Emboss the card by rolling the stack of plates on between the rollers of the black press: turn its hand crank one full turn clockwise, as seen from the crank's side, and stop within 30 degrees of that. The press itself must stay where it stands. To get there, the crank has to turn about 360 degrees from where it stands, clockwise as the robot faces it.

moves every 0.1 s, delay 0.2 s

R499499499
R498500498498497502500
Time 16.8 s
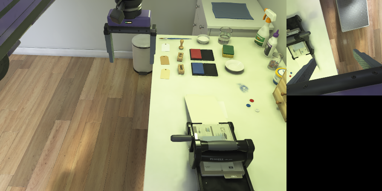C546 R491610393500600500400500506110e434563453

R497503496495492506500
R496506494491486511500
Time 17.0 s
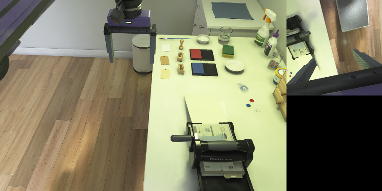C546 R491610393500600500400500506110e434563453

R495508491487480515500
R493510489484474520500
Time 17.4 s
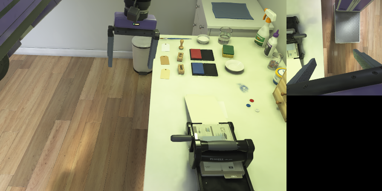C546 R489614390480595477406475478110e436569454

R493511484480467531500
R494510485481469533500
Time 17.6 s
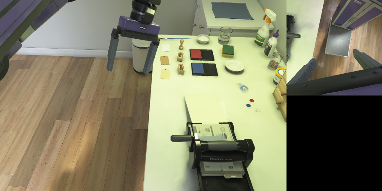C546 R487617386468584456422451461110e436577456

R496509487482471535500
R497508488483473537500
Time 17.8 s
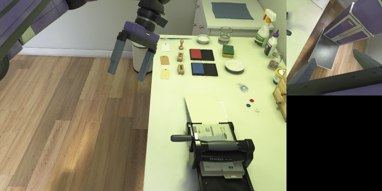C546 R486619384464572441441433455110e435581457

R498508489483475539500
R500508489483478540500
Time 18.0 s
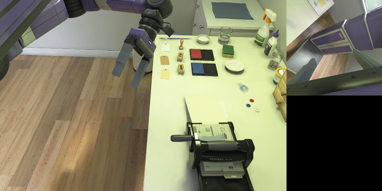C546 R486621380461547421481411458110e431595461

R501508490483481541500e480540505
R501508492482484543500e479540503
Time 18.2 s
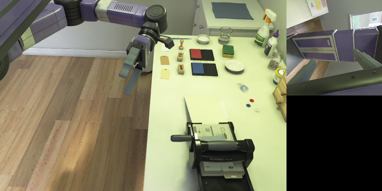C546 R486623378465523409516406470110e427605462

R502507492481487544500e478542500
R504508493480491544500e478542497
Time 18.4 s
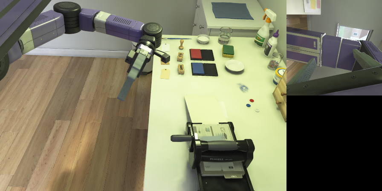C546 R486625377471506405541411482110e425609463

R505508494479494543500e478540495
R506509494478496543500e477538494
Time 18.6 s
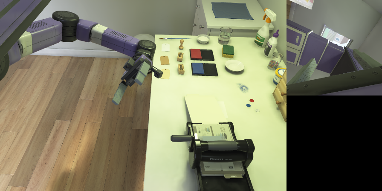C546 R487627375481483403570429500110e420618463

R507509495476499543500e477536492
R507509496474502542500
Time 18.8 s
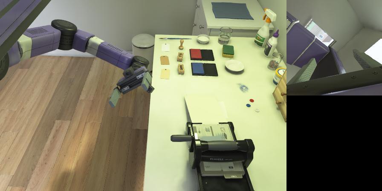C546 R489630374498458409592465515110e413631461

R508510496473505540500
R510511496472507539500
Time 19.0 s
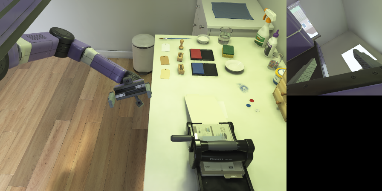C546 R490632373514442419599500517110e408639458

R512512497470508538500
R513513498468509536500e485528483
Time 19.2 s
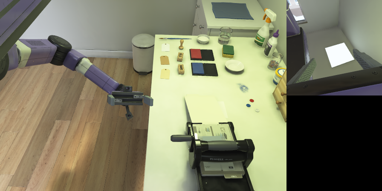C546 R493634372529432432594532508110e404646455

R514515497467510534500e487525483
R515516497465511532500e488526481
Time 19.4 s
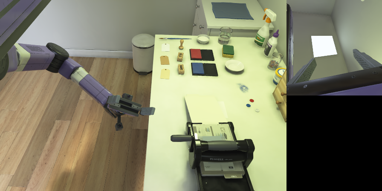C546 R496638372545428447582557491110e401653451

R517517498463511531500e489526479
R520519498462511529500e491524477
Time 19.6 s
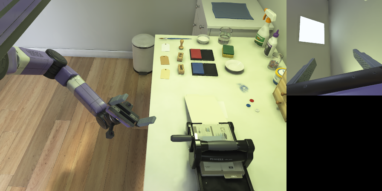C546 R499641371559428462564570467110e398659447

R522520497461511527500e493524476
R524522497459511525500e495524474
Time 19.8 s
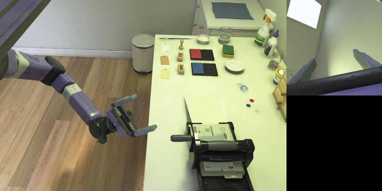C546 R503646371572434477544568441110e396664442

R525523496458511523500e497523472
R528524495457510521500e499522470
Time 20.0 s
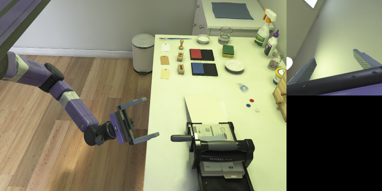C546 R509651370582444490526552419110e395669437

R530524494456509520500e501521468
R529522494459508517500
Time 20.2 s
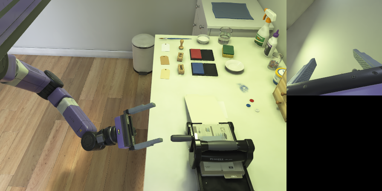C546 R515656369590456500512525404110e395674430

R525519495465506513500
R520515496473504510500
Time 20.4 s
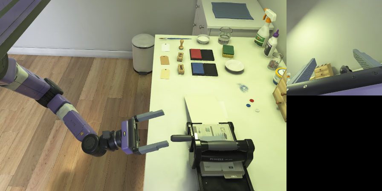C546 R522661368595469506504494400110e396678423

R515511497480503507500
R509506499488502504500
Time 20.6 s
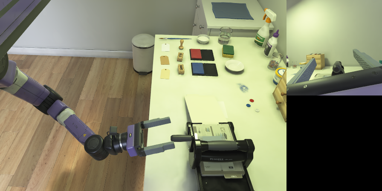C546 R526665367597478508502473404110e396681417

hold
hold
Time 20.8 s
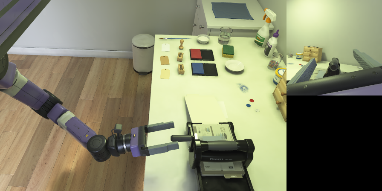C546 R528667366598481509501463407110e396683414

hold
R500499500
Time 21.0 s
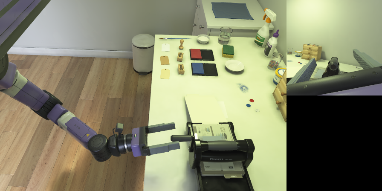C546 R529667366598482509501462407110e396683414

hold
hold
R500498500
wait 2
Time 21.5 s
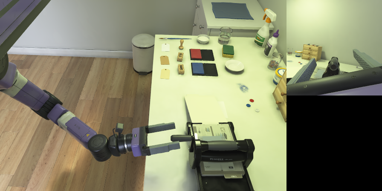C546 R529667366598482509501463407110e396682414

R501499499500500499474
R507500500500498494500e506504490
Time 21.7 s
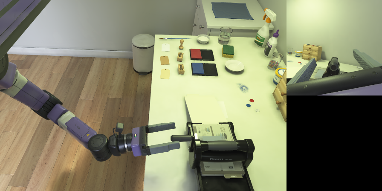C546 R529667366598482509501463407110e396682414

R513502501500496490460
R516503501500495488473
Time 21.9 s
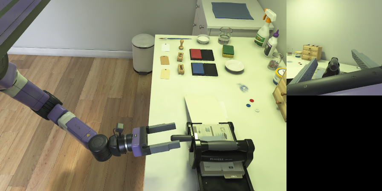C546 R530667367597478510501463407084e397683413

R515502500500495488483
R512502499500496490500
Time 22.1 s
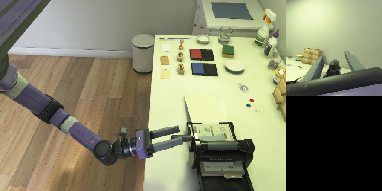C546 R534668367594469514501462407057e400685407

R508502499500497493500
hold
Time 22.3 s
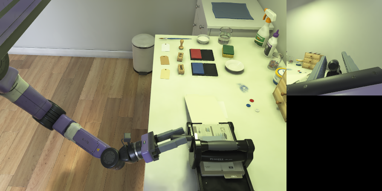C546 R537668367591462517501462407046e403686401

R501499500
R500498501
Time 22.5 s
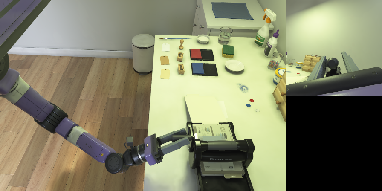C546 R538669367590459518501462407046e405686400

R500499500500500500460
R499499500500500500460
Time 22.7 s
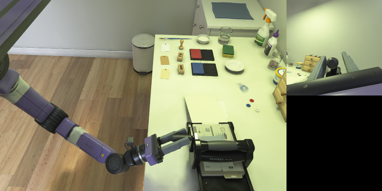C546 R538669367590460518502462407046e405686400

R499499500500500500460
R500499500500500500471
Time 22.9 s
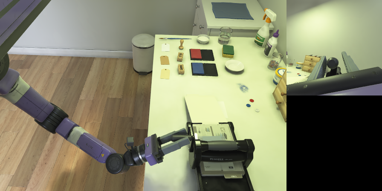C546 R538669367590459518502462407029e405686400

R500498498
hold
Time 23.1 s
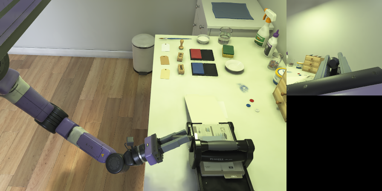C546 R538669367590460518502462407024e405686400

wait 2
R500498494508500500500
R500498489518500500500
R500500481530501500500
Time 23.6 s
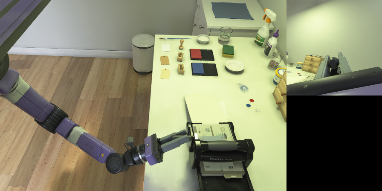C546 R538669367590459517502465406025e405686400

R500502475538501501500
R500507470545501501500e508489525
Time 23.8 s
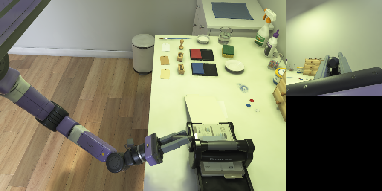C546 R538669366590457512502478403025e405686402

R500513466549501500500e509488526
R500519467549502500500
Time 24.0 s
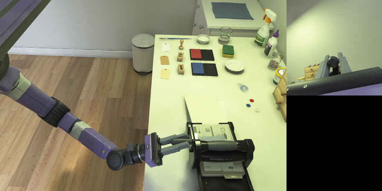C546 R538670361590456499503507400025e406684406

R500523470548502501500
R500528475548502501500
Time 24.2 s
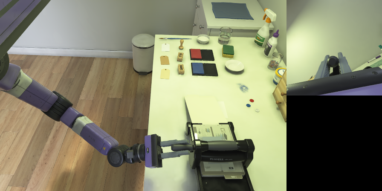C546 R538673354590460481503549413024e408681414

R500531480548502501500
R500533485547502502500
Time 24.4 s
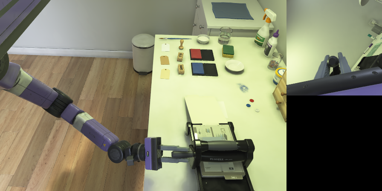C546 R538678350590469468503576435024e407680417

R500535491547502502500
R500536496547502502500
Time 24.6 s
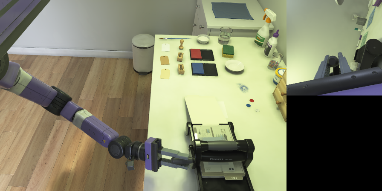C546 R538682347590479461503590456024e407679417

R500535502547501502500
R500534508547500502500
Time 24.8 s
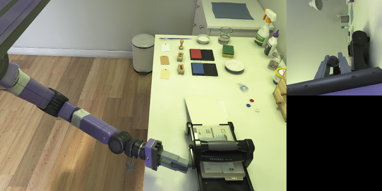C546 R538690347589497455502600497024e401682414

R500532513548499502500
R500530519550499502500
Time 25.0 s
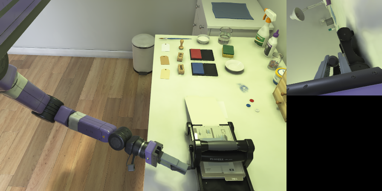C546 R538697348589512456502595530024e397685407

R500526524553498502500
R500521528555498501500
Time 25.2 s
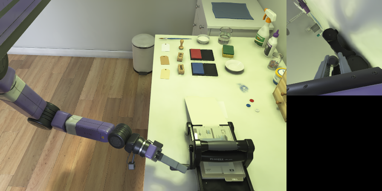C546 R538701351589524461501584554024e396687403

R500516531556498501500e505503485
R500509534556498501500e507501489
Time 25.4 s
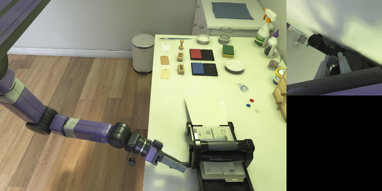C546 R538706357589539477500550587025e396689396

R500504536556499500500e506501490
R500497537556499500500e507500494
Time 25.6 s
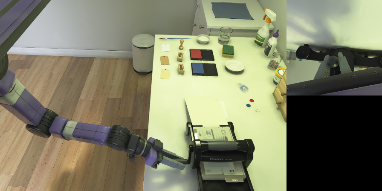C546 R538708363589545495499512599025e397689395

R500491536556499500500e509499501
R500484535556499500500e510497506
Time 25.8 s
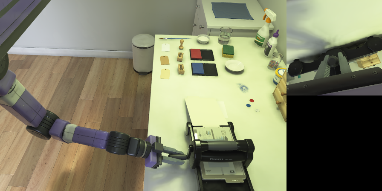C546 R538707370589544513500473596025e399689393

R500479532555499500500e512495512
R500474527555499499500e515494517
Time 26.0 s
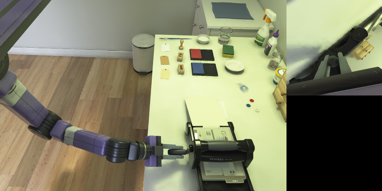C546 R538705376589535529500437578025e401688394

R501470522555500499500
R501467516555500500500
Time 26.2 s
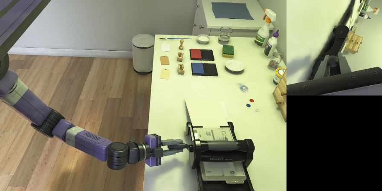C546 R538702380589526538500417556025e402688396

R501465510555500500500
R501465503555500500500
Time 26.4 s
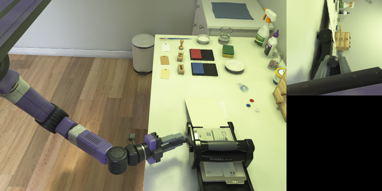C546 R537694384589505545500401511024e407686402

R501466497555500500500
R501467490555501500500
